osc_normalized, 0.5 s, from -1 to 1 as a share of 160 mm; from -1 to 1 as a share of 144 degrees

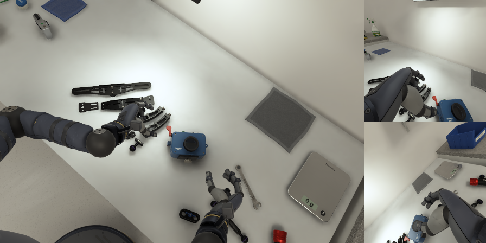R 545 -165 260, 53 74 -41, 69 -66 -31, 41, tips 15 19 125, 24 75 126, 7 74 125, -10 40 66, -21 39 60. L 568 104 204, 52 -41 -75, -67 -74 -6, 52, tips 15 -1 124, 15 -93 126, 6 -44 74, -10 -40 66, -22 -39 59. Camera 278 -169 1019, 39 22 -90, 63 -77 8

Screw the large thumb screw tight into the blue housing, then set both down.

[0.000, 0.000, 0.000, 0.000, 0.000, 0.000, 0.15, 0.000, 0.000, 0.000, 0.000, 0.000, 0.000, 0.000, 0.000, 0.000, 0.000, 0.000, 0.000, 0.000, 0.000, 0.000, -0.012, 0.024, 0.019, 0.000, 0.000, 0.000, -0.08, 0.000, 0.000, 0.000, 0.000, 0.000, 0.000, 0.000, 0.000, 0.000, 0.000, 0.000, 0.000, 0.000, 0.000, 0.000]
